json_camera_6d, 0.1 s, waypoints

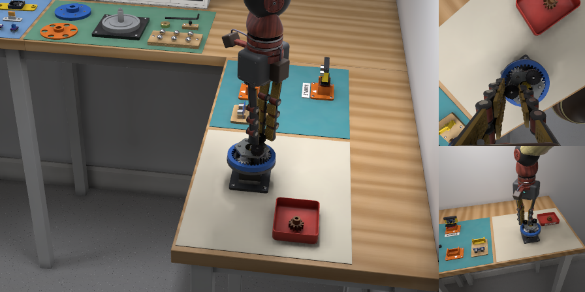R 76 -28 1389, -2 83 56, -66 41 -63, 22. Camera 849, 2 -83 -56
{"arm": {"position": [0.076, -0.028, 1.389], "rotation": [0.754, 0.378, -0.537, -0.657, 0.415, -0.629], "gripper": 0.022}}

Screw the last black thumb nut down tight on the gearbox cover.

{"arm": {"position": [0.076, -0.029, 1.389], "rotation": [0.756, 0.379, -0.534, -0.655, 0.416, -0.631], "gripper": 0.032}}
